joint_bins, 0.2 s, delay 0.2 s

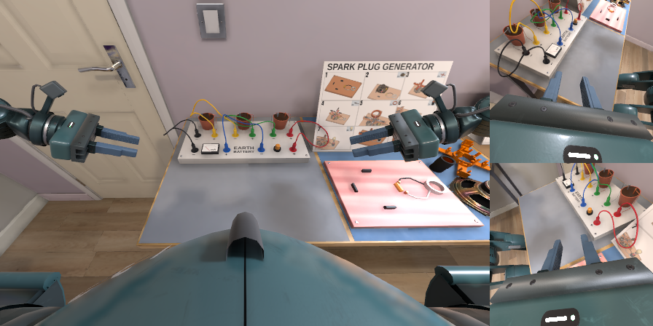R joints 107 89 -109 111 -40 58 -70, 407 -278 161, 22 80 -56, 97 -26 1, 36. L joints 100 90 -102 112 -40 57 -68, 405 278 162, 24 -80 -55, -96 -28 -1, 36. Torso joints 312. Base. Head 0 49. Camera 107 0 437, 66 0 -75, 0 -100 0

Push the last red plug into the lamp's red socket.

done
